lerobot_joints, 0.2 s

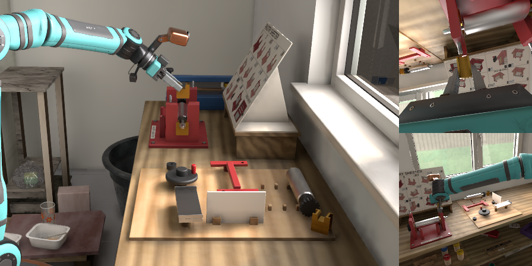R joints -78 1 104 -51 54 78, 345 652 997, 71 30 -64, -39 92 0, 27. Base. Camera 994 -901 1459, -32 88 -35, 94 35 2
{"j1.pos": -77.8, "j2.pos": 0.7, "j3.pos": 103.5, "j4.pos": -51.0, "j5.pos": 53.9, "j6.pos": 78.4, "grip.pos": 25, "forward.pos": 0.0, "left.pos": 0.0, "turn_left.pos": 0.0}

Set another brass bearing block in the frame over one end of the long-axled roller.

{"j1.pos": -77.9, "j2.pos": 0.8, "j3.pos": 104.1, "j4.pos": -51.5, "j5.pos": 53.6, "j6.pos": 79.1, "grip.pos": 0, "forward.pos": 0.0, "left.pos": -0.1, "turn_left.pos": 0.0}
